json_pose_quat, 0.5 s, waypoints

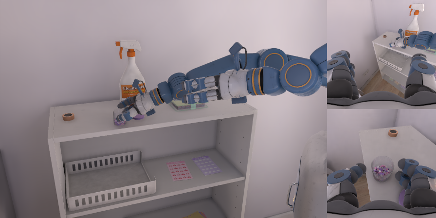R 767 183 1096, 80 40 -44, 44 -90 0, 60, tips 0 -42 116, 15 41 117, -15 41 117. L 434 321 1276, 97 -10 -24, -12 -99 -6, 115, tips 0 72 116, 15 -71 117, -15 -71 117. Camera 224 965 1482, 41 -83 -37, -90 -44 0
{"right": {"position": [0.767, 0.183, 1.096], "rotation": [0.120, -0.828, -0.191, -0.514], "gripper": 0.060, "thumb": [0.000, -0.042, 0.116], "index": [0.015, 0.041, 0.117], "middle": [-0.015, 0.041, 0.117]}, "left": {"position": [0.434, 0.321, 1.276], "rotation": [0.014, 0.783, -0.064, 0.618], "gripper": 0.115, "thumb": [0.000, 0.072, 0.116], "index": [0.015, -0.071, 0.117], "middle": [-0.015, -0.071, 0.117]}}

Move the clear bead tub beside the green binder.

{"right": {"position": [0.776, 0.187, 1.086], "rotation": [0.120, -0.827, -0.191, -0.515], "gripper": 0.061, "index": [0.015, 0.040, 0.118], "middle": [-0.015, 0.040, 0.118]}, "left": {"position": [0.434, 0.322, 1.277], "rotation": [0.014, 0.783, -0.064, 0.619]}}
